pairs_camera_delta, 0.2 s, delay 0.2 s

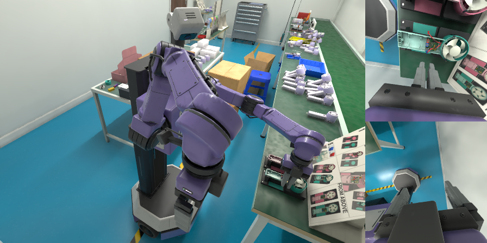R 27 170 398, -5 79 61, -50 51 -70, 94. L 419 250 764, -9 84 53, 90 30 -32, 11. Base. Camera 720, 5 -79 -61

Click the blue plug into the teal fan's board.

R: position x=+0 y=+0 z=+0 | L: position x=+1 y=-2 z=+5 rotation rx=+1.1 ry=-1.2 rz=-1.6 | base forward=+0 left=+0 turn_left=+0.0
